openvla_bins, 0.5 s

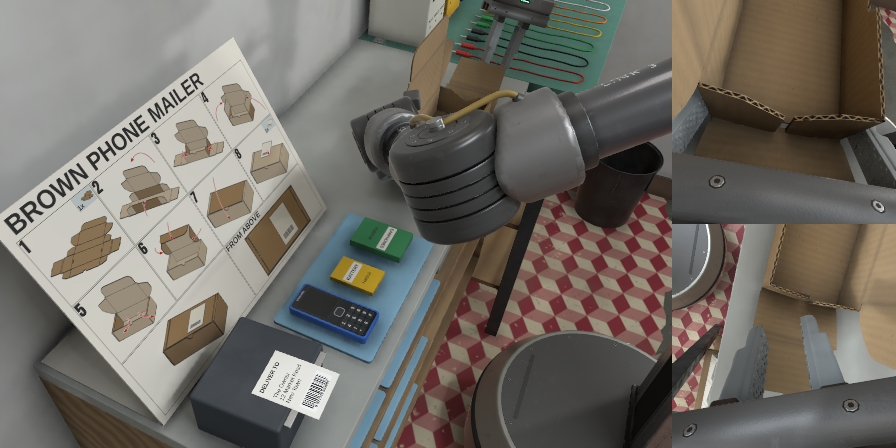R 294 -302 1113, -26 86 44, -96 -18 -21, 28. L 158 -104 1050, 38 1 93, 88 31 -36, 105. Base. Camera 1524, 2 -72 -70

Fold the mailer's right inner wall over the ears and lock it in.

148 93 166 144 56 114 71 128 128 128 128 128 128 230 128 128 128
